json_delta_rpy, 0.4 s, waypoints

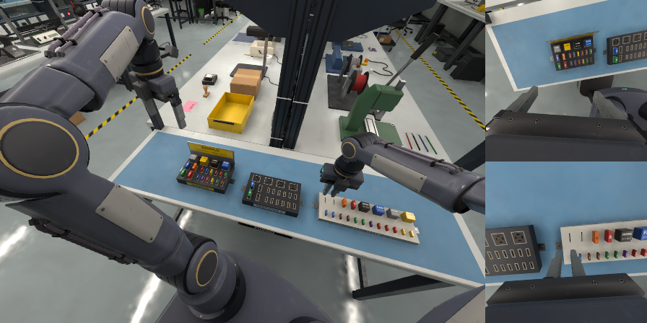R 485 -42 94, 0 0 -100, 27 -96 0, 17. L 299 456 338, 0 0 -100, 0 -100 0, 110. Base. Camera 39 42 650, 56 34 -76, 52 -85 0

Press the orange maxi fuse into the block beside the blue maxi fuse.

{"right": {"position": {"x": 34.2, "y": -67.8, "z": -35.6}, "rotation": {"roll": -0.1, "pitch": 0.0, "yaw": 0.0}}, "left": {"position": {"x": -0.2, "y": -0.4, "z": 0.1}, "rotation": {"roll": 0.1, "pitch": 0.0, "yaw": 0.0}}, "base": {"forward": -0.1, "left": -0.1, "turn_left": 0.0}}
